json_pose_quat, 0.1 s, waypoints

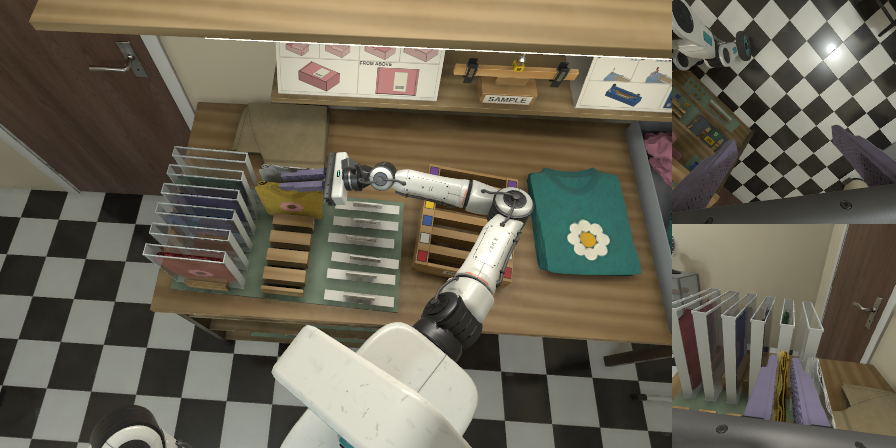R 576 -294 242, 77 57 -29, 59 -81 -1, 18. L 260 529 332, 8 -6 -100, -6 100 -6, 128. Base. Camera 109 22 1253, 26 -29 -92, -74 -67 -1
{"right": {"position": [0.576, -0.294, 0.242], "rotation": [0.187, -0.763, -0.247, -0.567], "gripper": 0.018}, "left": {"position": [0.260, 0.529, 0.332], "rotation": [0.039, -0.034, 0.998, -0.030], "gripper": 0.128}, "base": [0.000, 0.000, 0.000]}

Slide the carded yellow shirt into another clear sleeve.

{"right": {"position": [0.575, -0.294, 0.293], "rotation": [0.181, -0.766, -0.248, -0.564], "gripper": 0.000}, "left": {"position": [0.259, 0.529, 0.332], "rotation": [0.037, -0.033, 0.998, -0.029]}, "base": [0.000, 0.000, 0.001]}
